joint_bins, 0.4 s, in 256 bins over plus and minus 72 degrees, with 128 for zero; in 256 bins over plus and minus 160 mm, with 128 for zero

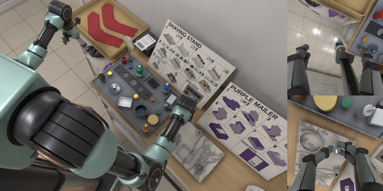R joints -3 26 83 27 -81 -9, 395 -408 68, 0 0 -100, 99 11 0, 8, tips 0 -12 145, 12 13 146, -12 13 146. L joints 14 -1 92 -1 -106 90, 491 231 189, 0 0 -100, 0 -100 0, 126, tips 0 75 145, 12 -74 147, -12 -74 147. Torso joints 918. Base. Camera 62 -400 1032, 36 20 -91, 47 -88 0

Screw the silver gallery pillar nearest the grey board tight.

128 127 128 127 128 214 0 128 128 128 128 128 128 128 128 128 128 128 128 128 128 128 255 128 128 128 128 128 128 128 128 128 128 128 128 128
